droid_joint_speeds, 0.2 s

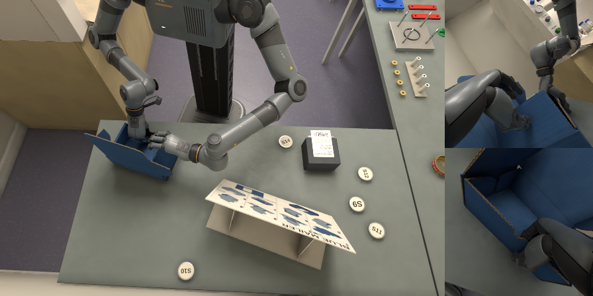R joints 6 38 -49 124 8 -79 52, 421 -101 18, -18 -2 -98, 97 14 -18, 0, tips 17 38 123, 24 52 123, 6 50 123, -13 47 120. L joints 22 45 -30 101 128 -55 -77, 487 23 147, 0 -72 -69, -1 69 -72, 48, tips 16 -15 123, 26 -79 125, 6 -80 124, -15 -79 121. Torso joints 652. Base. Camera 813 361 1020, -39 -13 -91, -30 95 -1

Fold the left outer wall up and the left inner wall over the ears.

[-0.01, 0.01, 0.01, 0.00, 0.01, 0.02, -0.01, 1.00, 0.000, 0.000, 0.000, 0.000, 0.000, 0.000, 0.000, 0.000, 0.000, 0.000, 0.000, 0.000, -0.24, 0.33, 0.40, -0.15, 0.33, -0.50, -0.21, 0.51, 0.000, 0.000, 0.000, 0.000, 0.000, 0.000, 0.000, 0.000, 0.000, 0.000, 0.000, 0.000, 0.003, 0.000, 0.000, 0.00]
